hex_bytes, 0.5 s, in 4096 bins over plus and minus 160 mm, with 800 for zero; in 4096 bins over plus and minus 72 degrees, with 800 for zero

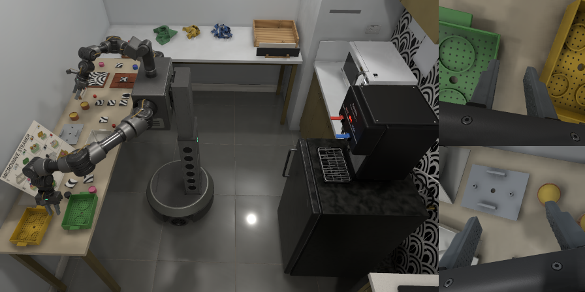R -944 1285 1560, -50 79 -36, -46 11 88, 76. L -849 1406 764, 1 94 -33, -100 -1 -5, 30. Base. Camera 1522, 0 76 65, 100 0 0

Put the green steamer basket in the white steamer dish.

742AE1D027086BE89E4F2800800800800800800BA4800800800
